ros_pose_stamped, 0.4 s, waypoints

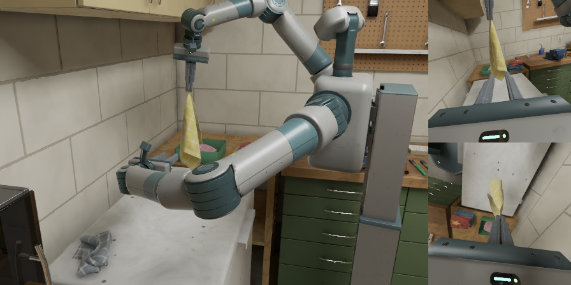R 609 24 451, 21 -24 -95, 93 35 12, 2. L 570 252 245, 11 -99 -9, -99 -11 -1, 31. Base. Camera -35 1243 665, 38 -87 -30, -91 -40 1
right_pose: {position: {x: 0.6085, y: 0.0244, z: 0.4505}, orientation: {x: 0.568, y: 0.807, z: -0.039, w: 0.158}}
right_gripper: {position: 0.0018}
left_pose: {position: {x: 0.5699, y: 0.2524, z: 0.2449}, orientation: {x: 0.548, y: -0.493, z: 0.505, w: 0.449}}
left_gripper: {position: 0.0314}
base: {forward: 0.0000, left: 0.0000, turn_left: 0.000}

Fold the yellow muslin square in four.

right_pose: {position: {x: 0.6097, y: 0.0260, z: 0.4508}, orientation: {x: 0.636, y: 0.754, z: -0.054, w: 0.154}}
right_gripper: {position: 0.0000}
left_pose: {position: {x: 0.5704, y: 0.2381, z: 0.2428}, orientation: {x: 0.544, y: -0.491, z: 0.504, w: 0.457}}
base: {forward: 0.0000, left: -0.0001, turn_left: 0.000}
